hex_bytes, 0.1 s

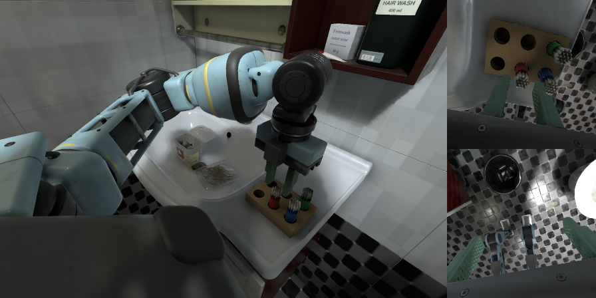R 297 254 -77, 0 100 0, 51 0 -86, 110. L 113 298 288, -1 100 -1, 64 0 -77, 33. Base. Head 59 36. Camera 1213, 0 59 81, 100 0 0

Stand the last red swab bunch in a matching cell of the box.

800800800800800800000801800827800800800B3C800800800800800
